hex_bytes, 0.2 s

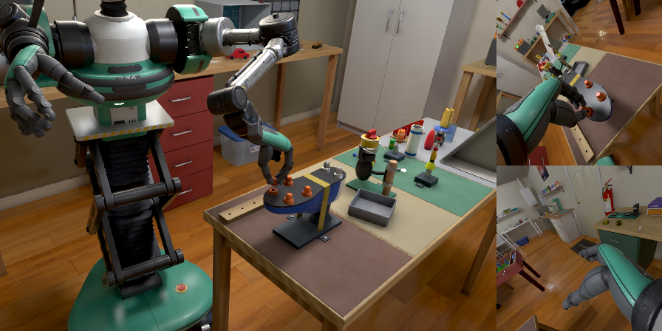R -254 205 557, 81 54 -25, -26 -6 -96, 96, tips 15 -12 123, 21 106 124, 4 106 125, -13 107 122, -28 104 102. L 82 430 764, 4 100 5, -93 6 -37, 6, tips 15 -37 124, 23 -57 125, 6 -59 126, -10 -43 56, -22 -42 50. Base. Camera 614, 2 46 89, 100 -5 0

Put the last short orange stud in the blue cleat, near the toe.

8008008008008008000008008008008008008008008008008008008008008008008087FE84A800800800FFF800800800800800800800800800800800800800800800800800800
